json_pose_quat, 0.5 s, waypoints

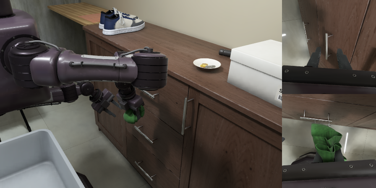R 455 -120 654, 31 5 -95, 21 -98 2, 18. L 460 63 580, 65 -20 -74, 74 -7 67, 40. Base. Camera -35 -880 1256, 49 72 -48, 82 -57 0
{"right": {"position": [0.455, -0.120, 0.654], "rotation": [0.007, -0.982, -0.105, -0.156], "gripper": 0.018}, "left": {"position": [0.460, 0.063, 0.580], "rotation": [0.307, 0.706, 0.608, 0.193], "gripper": 0.040}, "base": [0.000, 0.000, 0.000]}

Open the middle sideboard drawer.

{"right": {"position": [0.470, -0.113, 0.652], "rotation": [0.015, -0.981, -0.081, -0.174], "gripper": 0.010}, "left": {"position": [0.527, -0.008, 0.472], "rotation": [0.390, 0.658, 0.589, 0.259]}}
